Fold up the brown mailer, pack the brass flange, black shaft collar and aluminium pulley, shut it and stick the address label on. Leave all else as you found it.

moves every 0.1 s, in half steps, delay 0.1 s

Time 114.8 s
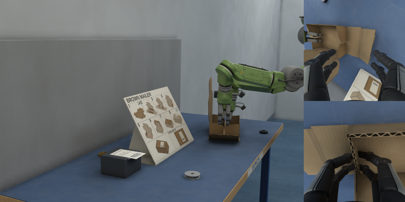C510 R606625772482598504476499403000t518501641i518514641m482510645r482496643e694563767 L585594689507588547485547413092t519554647i518446647m482446647r482554647e658545668

L466528454548476496500
L478538466550480496500
L492550474549484498500
L501558483550490501500
L504558491548494502500
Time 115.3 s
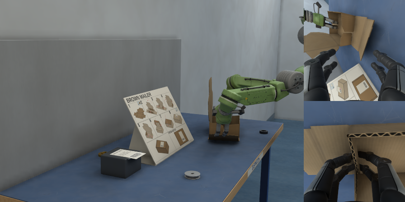C510 R606625772482598504476499403000t518501641i518514641m482510645r482496643e694563767 L579603679499556583501583444092t519554647i518446647m482446647r482554647e651549654

Re505506498 L502536496528496502500e479522477
L502514501508498501500
hold
hold
L500500504
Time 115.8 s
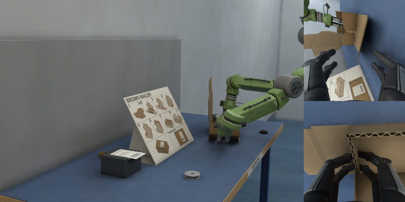C510 R606625772482598504476500403000t518501641i518514641m482510645r482496643e694563767 L580609678497541591501591460092t519554647i518446647m482446647r482554647e646553649

hold
hold
L498502504
hold
hold
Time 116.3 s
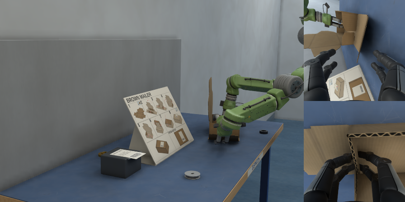C510 R606625772482598504476500403000t518501641i518514641m482510645r482496643e694563767 L579609679497541591501591459092t519554647i518446647m482446647r482554647e646553649

hold
L488504532506500501500t500504500i500496500m500496500r500504500
L479510561511500501500
L484512565509500500500
L495510559506500501500
L505506551
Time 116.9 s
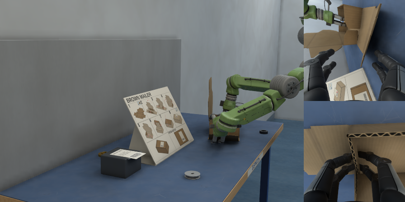C510 R606625772482598504476500403000t518501641i518514641m482510645r482496643e694563767 L576611689497535593501594465099t519557647i518443647m482443647r482557647e643554652

L515504544
L522502534
L527502523
L535500516
L541500512
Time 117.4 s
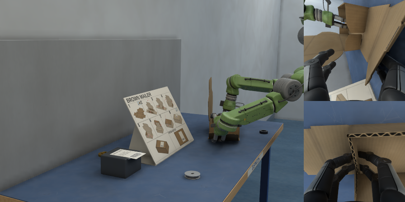C510 R606625772482598504476500403000t518501641i518514641m482510645r482496643e694563767 L580612699497535594501594465100t519558647i518442647m482442647r482558647e650558658

L543500513
L542500515
L537500515
L529498513
L517484510504504500500
